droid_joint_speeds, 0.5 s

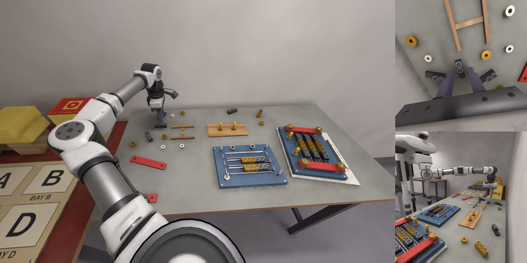R joints -45 97 90 74 82 92 67, 848 79 76, -1 -1 -100, -99 11 0, 35. Torso joints 609. Base. Camera 250 -12 553, 70 -11 -71, -15 -99 0

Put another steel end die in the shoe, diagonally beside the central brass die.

[0.01, -0.05, 0.04, -0.04, 0.04, -0.05, 0.04, 0.69, 0.000, 0.000, 0.000, 0.000]
